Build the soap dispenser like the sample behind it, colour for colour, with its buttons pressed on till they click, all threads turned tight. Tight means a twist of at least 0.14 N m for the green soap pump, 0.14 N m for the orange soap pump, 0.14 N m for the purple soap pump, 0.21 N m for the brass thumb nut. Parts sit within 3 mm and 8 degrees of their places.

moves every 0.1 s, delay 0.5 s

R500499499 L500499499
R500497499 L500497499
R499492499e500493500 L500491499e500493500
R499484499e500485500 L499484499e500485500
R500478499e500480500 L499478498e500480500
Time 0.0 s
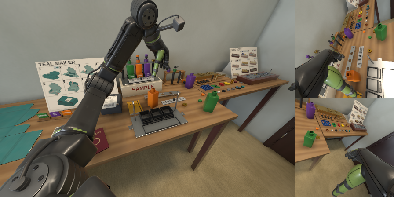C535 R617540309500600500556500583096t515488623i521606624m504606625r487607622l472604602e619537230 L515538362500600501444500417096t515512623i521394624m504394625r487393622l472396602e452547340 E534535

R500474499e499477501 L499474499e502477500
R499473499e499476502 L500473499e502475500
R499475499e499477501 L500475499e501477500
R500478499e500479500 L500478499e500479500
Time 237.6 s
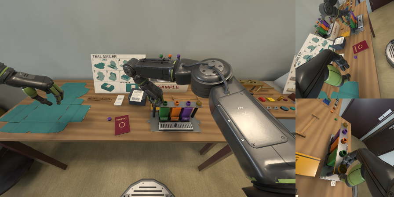C543 R510598347500600500595500468021t515529624i524567626m506564625r490543556l478542551e544538310 L401573323500600501412501453014t515468624i523439626m507439625r490460566l479461559e368552246 E500543

R501499498500450500500i500499500r500500503l501498504
R501499499500450500500r500500502l501498503
R502499499500450500500r500500502l501499503
R502499499500450500500t500500501r500500502
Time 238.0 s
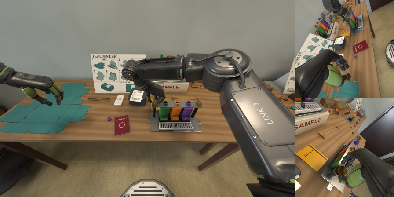C544 R511596347500600500597500522033t514523624i524572626m506571625r490541557l478542552e552531308 L401573323500600501412501453014t515468624i523439626m507439625r490460566l479461559e368552246 E500543

R501499499500450500500r500500502
R501499499500450500500r500500502l500500501e542509487
R501499499500452500500
R501499499500457501500r500500501
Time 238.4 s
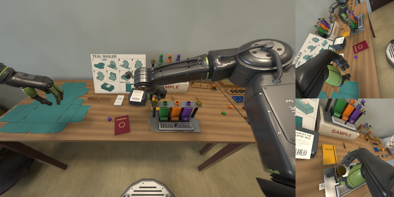C544 R510596347500600500555500584035t515522624i524572625m506572625r490540562l479539557e568526306 L401573323500600501412501453014t515468624i523439626m507439625r490460566l479461559e368552246 E500543

R501500500499461501500
R502499500500463500500
R502499500500463500500
R501499500500464500500
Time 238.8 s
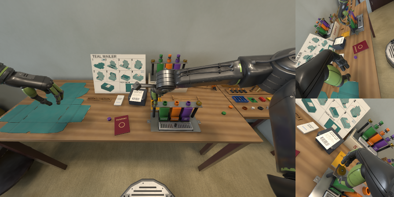C544 R510596347501600501481500598035t515522625i524571625m506572625r490540565l479539559e587529301 L401573323500600501412501453014t515468624i523439626m507439625r490460566l479461559e367552246 E500543

R501499500500462500500e496541510
R501499500500458500500e490549512
R502501499500454500500
R501500499501451500500
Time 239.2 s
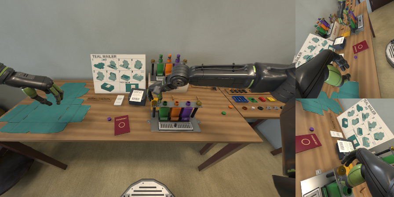C544 R510596347501600501428500569035t515522625i524571625m506572625r490540566l479539559e596535298 L401573323500600501412501453014t515468624i523439626m507439625r490460566l479461559e367552246 E500543

R500500499501450500500
R500501499500450500500
R501501499500459500500e459494513
R501500499501478500500
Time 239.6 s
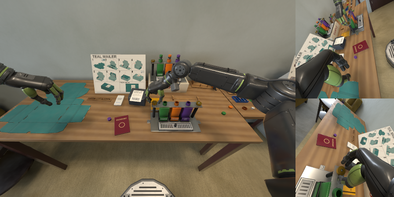C544 R511596347501600500402501519035t515522625i524571625m506572625r490540566l479539559e595551301 L401574323500600501412501453014t515468624i523439626m507439625r490460566l479461559e367552246 E500543

hold
hold
hold
hold
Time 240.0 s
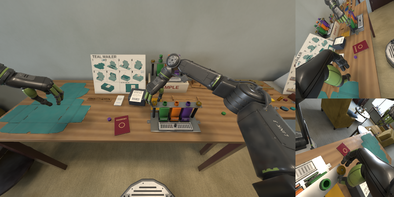C544 R511597347500600501411500455035t515522625i524571625m506572625r490540566l479539559e578557308 L400574323500600501412501453014t515468624i523439626m507439625r490460566l479461559e367552245 E500543

R501502499t500506500i500495500m500495500
R501505499
Rt500506500i500495500m500495500
Rt500506500m500495500
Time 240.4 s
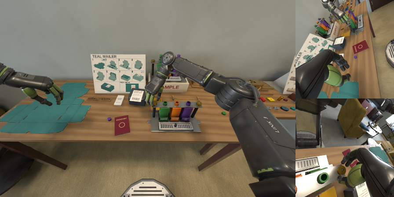C544 R511597347499600501427500432035t515522625i524571625m506572625r490540566l479539559e573555310 L401573323500600501412501453014t515468624i523439626m507439625r490460566l479461559e367552246 E500543

Rt500501500i499500500m501495500
R501499499500504500500t500502499i499498500m501500500
R501500499500522500500t501513496i499493498m500496498r500500499l500501499
R502500499500540500500t502522493i499489497m499492496r500500497l501500497e540499488
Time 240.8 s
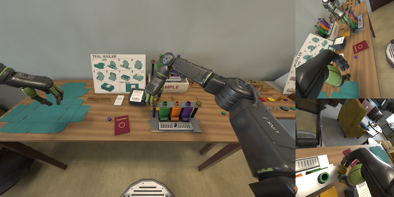C544 R511598347500600501427501432027t515526625i524568625m506568625r490540566l479539559e574555310 L401574323500600501412501453014t515468624i523439626m507439625r490460566l479461559e367552246 E500543

R502499498500548500500t503523493i499489497m499491496l501500497
R501499498500550501500t505524492i498488496m500490496r500500497l501501497
R500499498500547501500t506526491i498486496m500489496r500500497l501501497e531485484
R500498498500542501500t506527489m500488495
